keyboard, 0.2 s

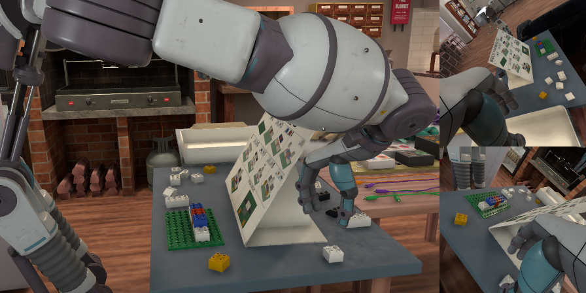R 200 315 689, 2 100 3, -51 -2 86, 56, tips 21 20 153, 34 96 155, 9 96 154. L -65 117 1541, 0 100 0, -43 0 90, 46, tips 21 -25 153, 33 -91 155, 9 -91 154. Base. Camera 1224, 0 26 97, 100 2 0

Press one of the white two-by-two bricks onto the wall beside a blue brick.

R> d12 f1 w1 e3 L> x1
